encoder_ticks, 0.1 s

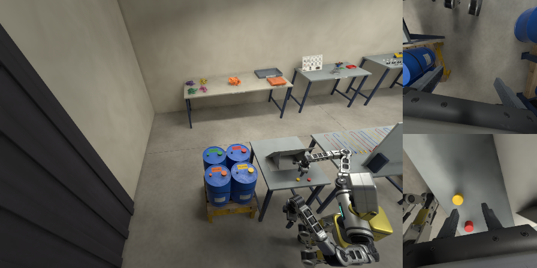R joints 63 109 -75 125 -89 78 6, 254 -448 82, -1 0 -100, 19 -98 0, 50. L joints 123 28 -89 69 -68 115 -134, 469 169 386, 0 0 -100, 0 100 0, 110. Torso joints 412. Base. Camera 762 726 1532, 28 -69 -66, -95 -30 -9
2770,3287,1196,3469,1037,2932,2118,50,3445,2361,1041,2827,1280,3361,529,110,412,0,0,2048

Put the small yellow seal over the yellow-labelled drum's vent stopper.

2770,3286,1196,3468,1037,2933,2118,50,3445,2361,1041,2826,1280,3361,528,110,412,-14,0,2042
